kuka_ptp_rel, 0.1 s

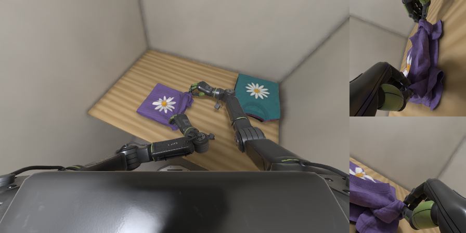R joints 35 13 -11 44 102 -63 -94, 602 -112 65, 28 63 -72, 39 61 69, 0, tips 17 46 121, 21 61 126, 4 56 125, -13 51 122, -27 54 109. L joints 25 -3 -78 92 -41 -115 59, 380 -4 64, 24 54 -81, -94 -8 -33, 0, tips 18 -51 120, 20 -63 127, 3 -51 123, -13 -50 122, -28 -52 110. Torso joints 476. Base. Head 0 60. Camera 90 -2 647, 50 0 -87, 0 -100 0

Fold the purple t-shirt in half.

R: PTP_REL {A1 -0.11, A2 0.22, A3 0.20, A4 -0.18, A5 0.15, A6 -0.32, A7 -0.29}
R: SET_thumb({thumb_x -0.7, thumb_y -3.6, thumb_z 1.5})
R: SET_index({index_x 0.2, index_y 1.8, index_z 1.0})
R: SET_ring({ring_x 0.0, ring_y 1.5, ring_z 0.0})
L: PTP_REL {A1 -0.15, A2 -0.45, A3 -0.14, A4 -0.65, A5 -0.13, A6 0.09, A7 0.27}
L: SET_thumb({thumb_x -1.2, thumb_y 4.7, thumb_z 3.9})
L: SET_index({index_x -0.1, index_y -3.0, index_z 1.4})
L: SET_middle({middle_x -0.1, middle_y -1.9, middle_z 0.8})
L: SET_ring({ring_x 0.0, ring_y -1.5, ring_z 0.0})
L: SET_little({little_x 0.0, little_y -1.0, little_z 0.0})
